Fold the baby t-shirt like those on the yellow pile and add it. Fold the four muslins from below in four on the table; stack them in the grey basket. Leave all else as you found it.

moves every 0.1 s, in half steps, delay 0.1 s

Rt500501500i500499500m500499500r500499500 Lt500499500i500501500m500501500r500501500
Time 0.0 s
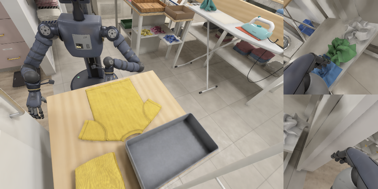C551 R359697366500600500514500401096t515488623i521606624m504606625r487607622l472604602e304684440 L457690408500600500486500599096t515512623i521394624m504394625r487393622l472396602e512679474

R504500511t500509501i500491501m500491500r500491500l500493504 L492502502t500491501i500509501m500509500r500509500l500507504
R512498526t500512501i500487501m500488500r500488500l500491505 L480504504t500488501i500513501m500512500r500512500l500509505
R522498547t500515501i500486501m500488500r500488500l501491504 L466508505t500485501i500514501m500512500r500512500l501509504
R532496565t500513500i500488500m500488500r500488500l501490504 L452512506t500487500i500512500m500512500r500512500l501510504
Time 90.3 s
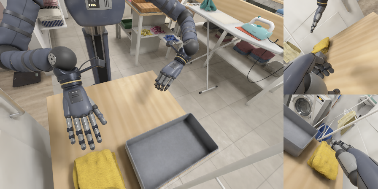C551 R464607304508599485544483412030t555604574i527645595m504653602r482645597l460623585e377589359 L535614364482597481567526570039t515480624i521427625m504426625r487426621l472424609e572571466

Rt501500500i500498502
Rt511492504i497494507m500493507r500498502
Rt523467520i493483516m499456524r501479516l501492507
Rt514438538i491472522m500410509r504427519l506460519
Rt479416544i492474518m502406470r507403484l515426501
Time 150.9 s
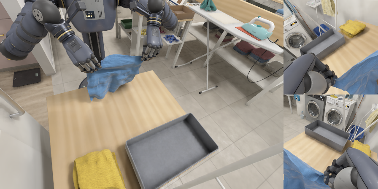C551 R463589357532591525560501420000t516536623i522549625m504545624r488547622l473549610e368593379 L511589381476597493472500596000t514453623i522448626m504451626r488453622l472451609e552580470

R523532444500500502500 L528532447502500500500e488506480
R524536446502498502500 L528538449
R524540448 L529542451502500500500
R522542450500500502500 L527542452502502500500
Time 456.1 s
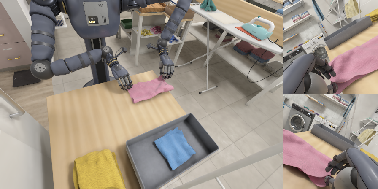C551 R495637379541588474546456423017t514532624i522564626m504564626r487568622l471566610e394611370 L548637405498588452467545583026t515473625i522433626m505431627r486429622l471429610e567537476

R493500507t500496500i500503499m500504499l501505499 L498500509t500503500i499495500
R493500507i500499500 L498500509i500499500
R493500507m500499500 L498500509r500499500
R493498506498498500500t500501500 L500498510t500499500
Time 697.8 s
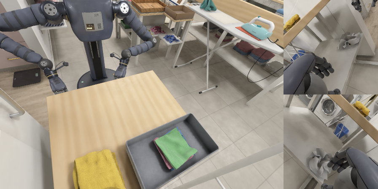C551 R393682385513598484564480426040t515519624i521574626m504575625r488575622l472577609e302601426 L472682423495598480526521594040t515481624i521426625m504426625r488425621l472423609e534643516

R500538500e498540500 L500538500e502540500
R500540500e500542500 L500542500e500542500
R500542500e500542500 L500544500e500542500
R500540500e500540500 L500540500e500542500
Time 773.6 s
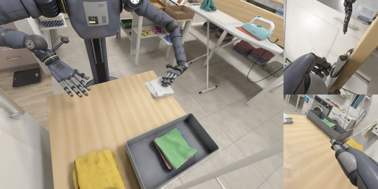C551 R434619356527596499573479435029t556604574i526644597m504651605r483645597l460623585e325572384 L552644392466554423558577529042t515482624i521425625m504425625r487424622l472423609e563596497

R484496491
hold
hold
hold
hold
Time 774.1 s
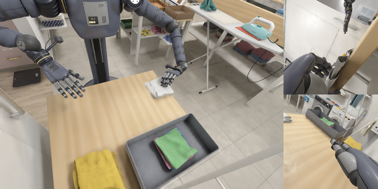C551 R431619354527596500573479435029t556604574i526644597m504651605r483645597l460623585e321569388 L551644391466554423558577529042t515482624i521425625m504425625r487424622l472423609e563597497

L502498502t500494500i500505500m500505500r500505500l500505500
L505498503
L505496503i500505500m500505500r500505500l501505500
L504494501t500496500i500505500m500505500r500505500l501505500
L504492501t500496500i500505500m500505500r500505500l500505500
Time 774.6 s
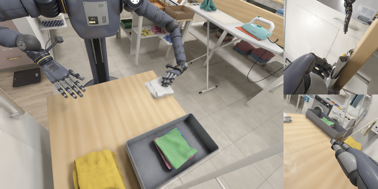C551 R431619354527596500573479435029t556604574i526644597m504651605r483645597l460623585e321569388 L552643392466554423557577529031t515476624i521430625m504430625r487430622l472428609e563596497

L504492501t500496500i500505500m500505500r500506500l500505500
L502494502t500496500i500505500m500505500r500506500l500505500
L502496502t500496500i500505500m500505500r500506500l500505500
L505496503t500496500i500505500m500505500r500506500l500505500
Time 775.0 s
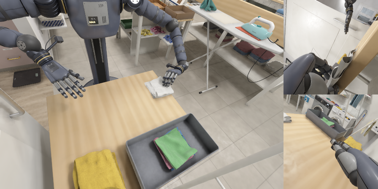C551 R431619354527596500573479435029t556604574i526644597m504651605r483645597l460623585e321569388 L553642392466554423558577529020t515471624i521437625m504437625r487437622l472435609e564595498

L505494503t500496500i500505500m500505500r500506500l500505500
L504496501t500495500i500505500m500505500r500506500l500505500
L502498502t500495500i500505500m500505500r500506500l500505500
L502500502t500495500i500505500m500505500r500506500l500505500
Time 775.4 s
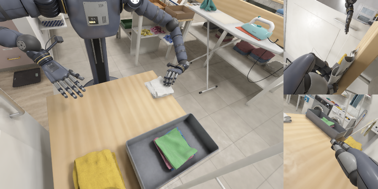C551 R431619354527596500573479435029t556604574i526644597m504651605r483645597l460623585e321569388 L554641392466554423558577529008t515466625i521443626m504443625r487445622l472441609e564595498

L504500501t500495500i500506500m500505500r500506500l500505500
L502500502t500495500i500506500m500505500r500506499l500505500
Lt500494500i500507499m500505500l500505500
Lt500492499i500507498m500506499l501504500
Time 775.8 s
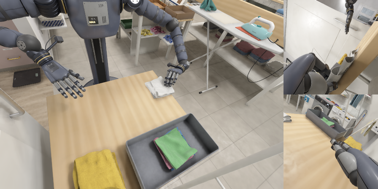C551 R431619354527596500573479435029t556604574i526644597m504651605r483645597l460623585e321569388 L554641393466554423558577529001t515464626i521447626m504448626r487452622l472448609e564595498

Lt500487496i499508497m500504498
Lt502471488i498517493m501508495
Lt505458478i497525488m502512493
Lt506455474i496528486m502514492
hold
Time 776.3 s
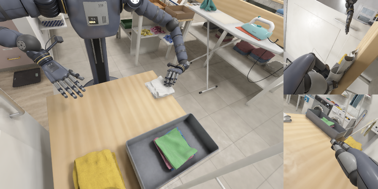C551 R431619354527596500573479435029t556604574i526644597m504651605r483645597l460623585e321569388 L554641393466554423557577528000t516462626i522447627m506448626r487453621l473451609e564595498

hold
L502504500
hold
hold
L500492498505500493500
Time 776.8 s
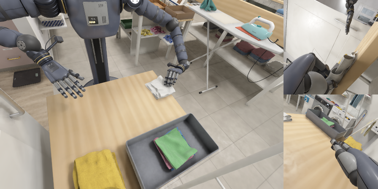C551 R431619354527596500573479435029t556604574i526644597m504651605r483645597l460623585e321569388 L554640393465554423557577528000t515461625i522447627m501449626r487453621l473451609e564595498

L497480496507500486500
L493464495510500480500
R500500500 L489452494511500475500
L486448491513500473500m503511494
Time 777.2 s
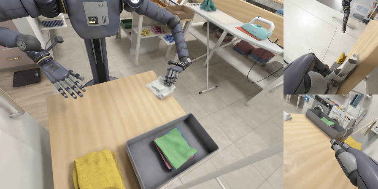C551 R431619354527596500573480435029t556604574i526644597m504651605r483645597l460623585e321569388 L553637392470560426564570532000t516460625i522447627m502452625r487453621l473451609e566590500

L483452489513500473500
L483452487513500473500
L483452487513500475500
L485450487513500475500
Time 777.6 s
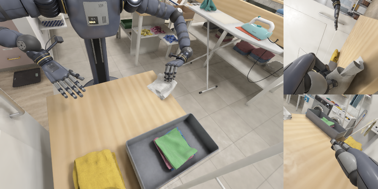C551 R431619354527596500573479435029t556604574i526644597m504651605r483645597l460623585e321569388 L551627390484572432576552538000t517460625i522447627m505450626r487453621l473451609e568580503

L491448487513500473500
L499438486513500473500
L505432485513500473500
L507440482512500471500
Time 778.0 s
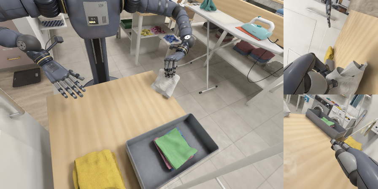C551 R431619354527596500573479435029t556604574i526644597m504651605r483645597l460623585e321569388 L549615387499580440585533542000t517459625i522447627m506450626r487453621l473451609e569573502

L510452480511500473500
L515470474507498482500
L523486471504498491500
L526496468503500495500
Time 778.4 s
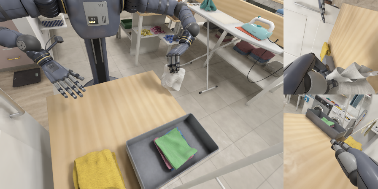C551 R431619354527596500573479435029t556604574i526644597m504651605r483645597l460623585e321569388 L552605383514583446589514544000t517459625i522447626m506450626r487453621l473451609e571569496

L531496463503500495500
L536496456501500496500
L539496451501500496500
L542498448503500495500
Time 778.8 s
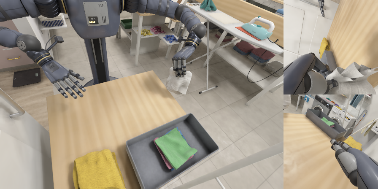C551 R431619354527596500573479435029t556604574i526644597m504651605r483645597l460623585e321569388 L558604377517584448589510545000t517459625i522447626m506450626r487453621l473451609e571570487

L548498443503500493500
L553496438501500494500
L553498438501500496500
L542498448501500496500
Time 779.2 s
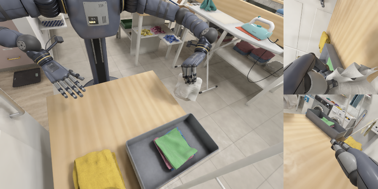C551 R431619354527596500573479435029t556604574i526644597m504651605r483645597l460623585e321569388 L569604363520584449589506544000t517459625i522447626m506450626r487453621l473451609e570571473

L531498463
L517498482
L505498495
L500498500500498498500
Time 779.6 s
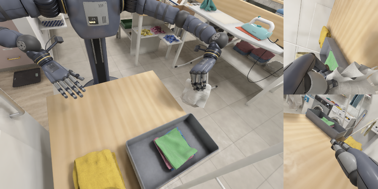C551 R431619354527596500573479435029t556604574i526644597m504651605r483645597l460623585e321569388 L576604355521584450590504544000t517459625i522447626m506450626r487453621l473451609e567571462

L500500500
hold
hold
hold
